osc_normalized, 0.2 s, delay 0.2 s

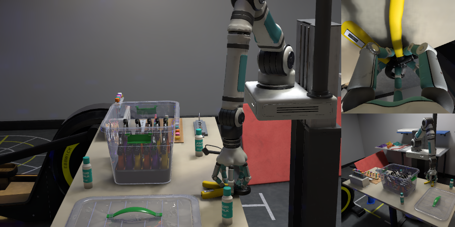R 264 315 19, -1 0 -100, -99 -14 1, 36, tips 0 -26 144, 28 -8 144, 18 23 144, -14 19 143, -34 -11 146. Base. Camera 449 1919 718, 1 -97 -26, -100 0 -3

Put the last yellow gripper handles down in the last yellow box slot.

[0.000, 0.000, 0.000, 0.000, 0.000, 0.000, 0.11, 0.000, -0.054, 0.006, 0.057, -0.020, 0.008, 0.036, 0.050, 0.008, -0.034, 0.051, 0.009, -0.057, -0.018, 0.013, 0.000, 0.000, 0.000]
